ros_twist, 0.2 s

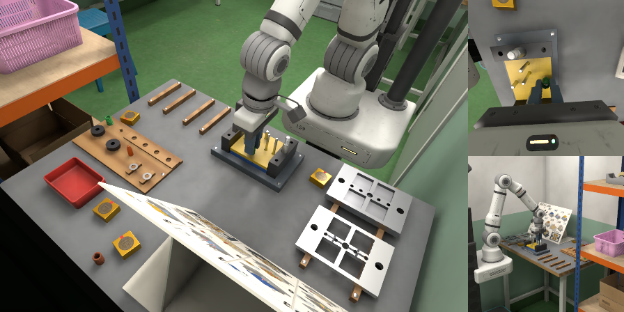R 429 -65 67, 0 0 -100, 100 1 0, 16. Camera 850 153 545, -57 -36 -74, -58 81 6

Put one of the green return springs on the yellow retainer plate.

twist: {linear: {x: 0.000, y: 0.000, z: -0.011}, angular: {x: 0.00, y: 0.00, z: 0.00}}
gripper: {position: 0.000}
